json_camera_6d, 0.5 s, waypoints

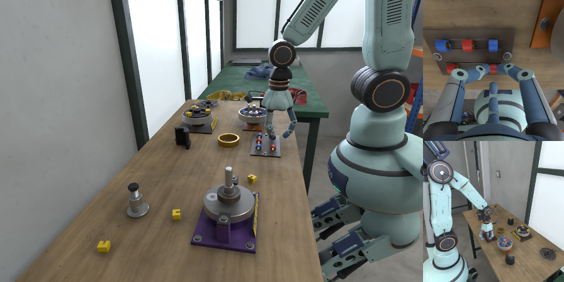R 208 -26 855, 2 90 44, 67 -34 66, 27, tips 0 -16 147, 13 8 147, -30 17 147. Base. Camera 388, -3 -90 -44
{"arm": {"position": [0.208, -0.026, 0.855], "rotation": [-0.741, -0.277, 0.612, 0.671, -0.339, 0.660], "gripper": 0.027, "thumb": [0.000, -0.016, 0.147], "index": [0.013, 0.008, 0.147], "middle": [-0.030, 0.017, 0.147]}, "base": [0.000, 0.000, 0.000]}

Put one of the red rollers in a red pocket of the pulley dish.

{"arm": {"position": [0.208, -0.039, 0.850], "rotation": [-0.743, -0.274, 0.611, 0.669, -0.340, 0.661], "gripper": 0.024, "thumb": [0.000, -0.014, 0.147], "index": [0.012, 0.006, 0.145], "middle": [-0.030, 0.018, 0.147]}, "base": [0.000, 0.000, 0.001]}
